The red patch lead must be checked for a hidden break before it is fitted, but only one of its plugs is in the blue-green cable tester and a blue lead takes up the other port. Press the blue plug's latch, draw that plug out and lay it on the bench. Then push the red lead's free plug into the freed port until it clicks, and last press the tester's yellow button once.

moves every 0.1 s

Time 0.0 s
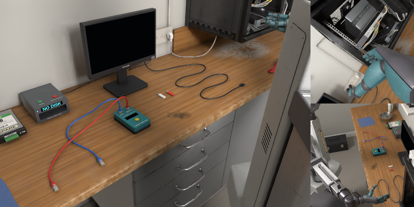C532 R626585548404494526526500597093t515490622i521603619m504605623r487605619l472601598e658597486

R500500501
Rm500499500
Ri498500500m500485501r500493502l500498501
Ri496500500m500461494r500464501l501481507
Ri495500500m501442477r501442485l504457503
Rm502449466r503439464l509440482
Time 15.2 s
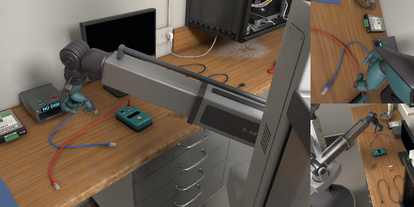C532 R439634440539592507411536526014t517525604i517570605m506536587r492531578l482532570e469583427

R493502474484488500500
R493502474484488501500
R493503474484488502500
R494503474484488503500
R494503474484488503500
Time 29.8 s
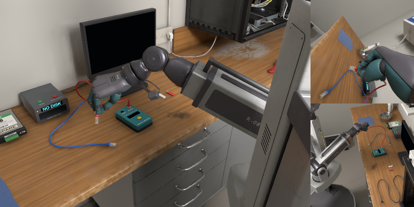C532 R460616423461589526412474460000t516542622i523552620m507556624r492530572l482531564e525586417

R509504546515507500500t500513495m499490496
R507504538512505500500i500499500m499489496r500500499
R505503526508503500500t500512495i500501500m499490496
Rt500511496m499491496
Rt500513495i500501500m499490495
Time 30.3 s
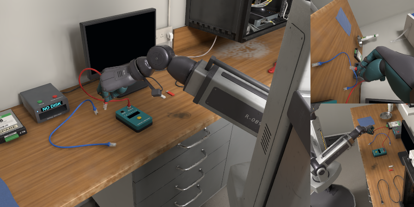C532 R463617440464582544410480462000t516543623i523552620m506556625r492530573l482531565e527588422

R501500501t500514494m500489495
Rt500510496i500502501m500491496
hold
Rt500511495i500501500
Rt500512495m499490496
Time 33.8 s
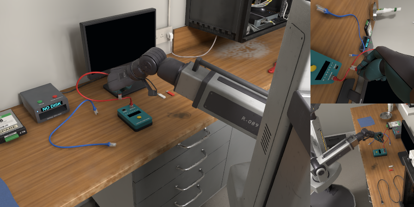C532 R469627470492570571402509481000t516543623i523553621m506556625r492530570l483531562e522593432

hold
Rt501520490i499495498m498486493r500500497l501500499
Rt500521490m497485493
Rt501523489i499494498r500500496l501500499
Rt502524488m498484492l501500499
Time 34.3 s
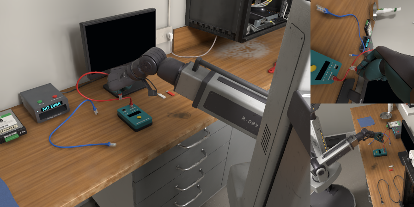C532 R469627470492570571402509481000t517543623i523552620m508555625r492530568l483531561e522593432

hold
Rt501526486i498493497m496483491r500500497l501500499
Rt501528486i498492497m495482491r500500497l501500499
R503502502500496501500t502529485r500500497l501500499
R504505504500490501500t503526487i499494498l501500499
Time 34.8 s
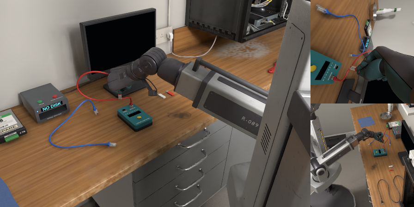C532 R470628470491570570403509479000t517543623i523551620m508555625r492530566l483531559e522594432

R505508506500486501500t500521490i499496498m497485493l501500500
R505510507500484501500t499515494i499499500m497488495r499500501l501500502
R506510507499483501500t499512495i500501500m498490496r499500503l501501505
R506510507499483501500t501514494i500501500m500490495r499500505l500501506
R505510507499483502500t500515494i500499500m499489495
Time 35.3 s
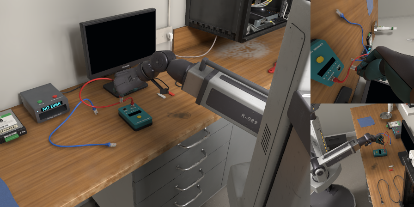C532 R471632473473570566411507455000t516543624i523552620m506555625r492530568l483531561e529598442

R505511507499483502500t500516493i499498499
R505511507500484501500t501517493m499488495
R504511506500486501500
R502512505500488500500t501518492i499496499m500487494
R502511505499489500500t501520492m500487494
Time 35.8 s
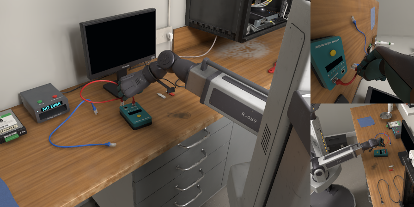C532 R472638475453569555428506431000t516543624i523552620m505554625r492530571l482531564e533603453

R502508504499492500500t502521490i499495498m500486493r500500498l501500500
Rt501522490i499494498m499485493
Rt501523489m498484492
Rt500522490m497485493l501500500
Rt500524489i498494498m496483492r500500498
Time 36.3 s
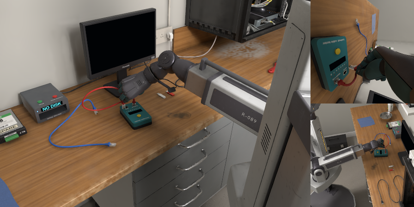C532 R472640476449569551433506426000t518543624i524552620m510555626r492530570l482531563e533605456

Rt499525488i498493498
Rt500526487i498493497m496482491l501500499
Rr500500498
Rt504526487i499495498r500500497l501500499
Rm499482491r500499496l501500498
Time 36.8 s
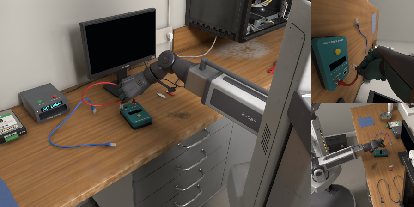C532 R472640476450570551433506426000t516545623i523550620m507554626r492530569l482531562e533605456

Rt501520491i499497499m498485493
Rt500514494i499499500m499488495r500500498l501500500
Rt501512495i499500500m502490495r500500501l501501503
Rr499501502
Ri500499500r499500502l501501503
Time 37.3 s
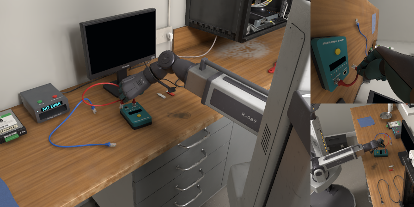C532 R472640476450570551433506426000t516544623i523552620m506554626r492529568l483531561e533605456

Rr499500502l501500503
hold
Rr500500501l501500503
Rr500500501
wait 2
Rl500501502
hold
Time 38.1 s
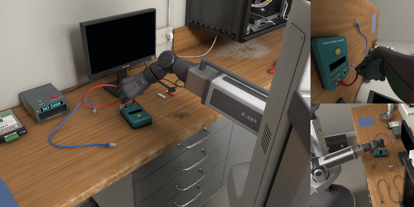C532 R472640476450570551433506426000t517544623i524552620m507555626r492530573l482531565e533605456

hold
hold
hold
hold
hold
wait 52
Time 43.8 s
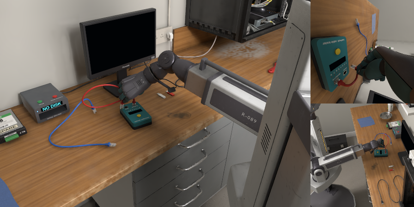C532 R472640476450570551433506426000t517544623i524553621m507555626r492530573l482531566e533605456

hold
hold
hold
hold
hold
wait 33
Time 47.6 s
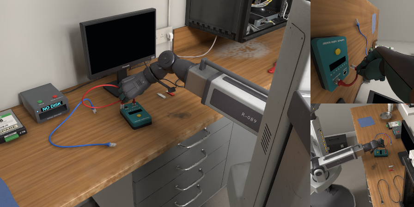C532 R472640476450570551433506426000t517545623i524553621m508555626r492530573l482531566e533605456

R502500501503504499500
R502500501506507497500
R502500500508508497500
R503501501508509497500l501500500
R503501502508508497500
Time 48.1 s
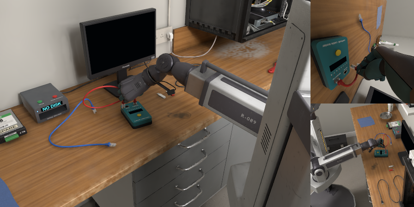C532 R473640476459566563425515435000t517545623i524553621m508555626r492530573l482531566e532604449

R504501504509507497500
R504503505509505498500
R505503505508504499500
R504502503
hold
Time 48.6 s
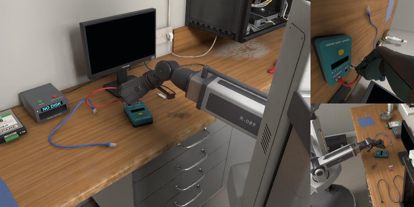C532 R475641478467558575421526445000t518544623i524553621m508555626r492530573l482531566e532606443

R501500501
hold
hold
hold
hold
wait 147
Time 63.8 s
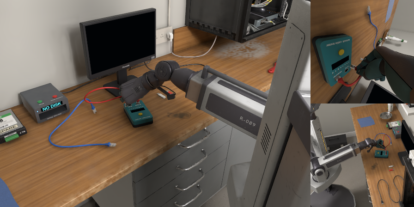C532 R475641478467558575421526445000t518544623i524553621m508556626r492530573l482531566e532606443

hold
hold
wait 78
R500492500499501500500
R500484499497501499500
R500478500495501499500
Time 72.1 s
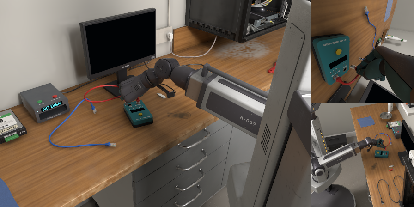C532 R475638478468559574421526445000t518545623i524553621m508556626r492530573l482531566e532603443

R501476503494501498500
R501475506494500498500
R501475509493500498500
R502479512493500498500
R503485515493500498500
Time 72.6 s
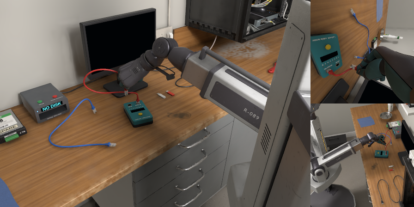C532 R475627480470569567421522442000t518545623i524553621m508556626r492530573l482531566e529590450

R504491516494500499500
R504496517494501499500
R504500514495501499500
R503503512497502499500
R502503507
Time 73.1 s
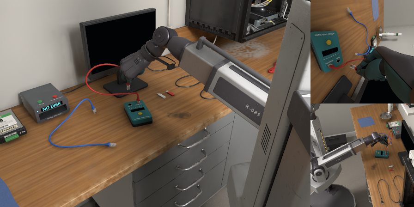C532 R477625487473575560421519441000t518545623i524553621m508556626r492530573l482531566e529587459

R501502503499501500500
hold
hold
hold
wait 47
R502505500
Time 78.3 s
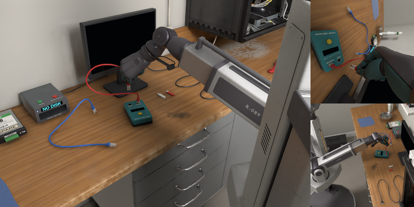C532 R477626488474576560421518442000t518545623i524553621m508556626r492530573l482531566e528588460

R502511500
R502514500499501500500
R503513500
R503513499500501500500
R502513499501500501500
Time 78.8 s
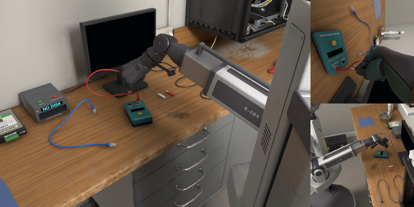C532 R478632487474576560420518443000t518545623i524553621m508556626r492530573l482531566e529593459

R502511499
R502510499501500500500
R502509500
R501509500
R501509501
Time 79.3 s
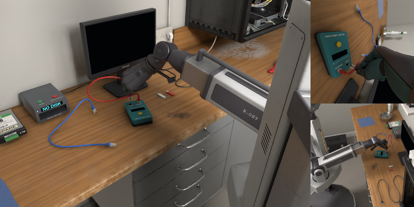C532 R478638486474575561420519443000t518544623i524552620m508555626r492530573l482531566e530598458

R501508501
R501506502
hold
hold
R502501501
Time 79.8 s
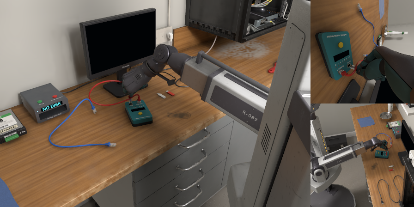C532 R478640486474575561420519443000t518544623i523552620m508555626r492530573l482531566e530600458

hold
hold
R501501502
hold
hold
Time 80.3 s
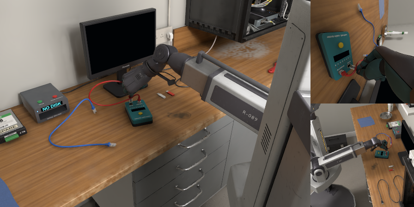C532 R478640486474575561420519443000t518544623i523552620m508555626r492530573l482531566e530599458

hold
hold
hold
hold
hold
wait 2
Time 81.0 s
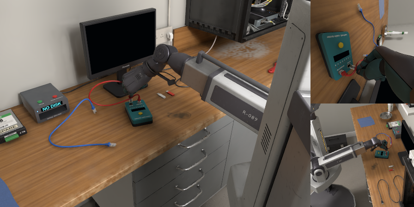C532 R478640486474575561420519443000t518544623i523552620m508555626r492530573l482531566e530599458

hold
hold
hold
hold
hold
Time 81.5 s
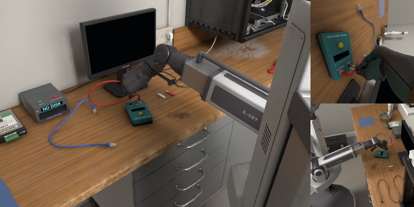C532 R478640486474575561420519443000t518544623i523552620m508555626r492530573l482531566e530599458

hold
hold
hold
hold
hold
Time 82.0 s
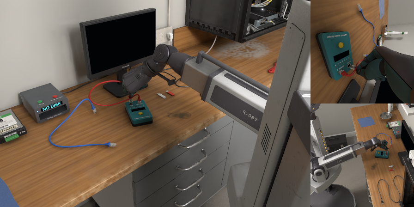C532 R478640486474575561420519443000t518544623i523552620m508555626r492530573l482531566e530599458

R501503501500503501500
R500505501500507501500
R500506501500508500500
R501506501500508500500
hold
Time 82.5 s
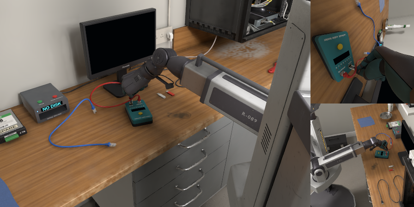C532 R478641486480575563415518451000t517544624i523551620m508555626r492530573l482531566e529601455

hold
hold
Rr500501500
hold
hold
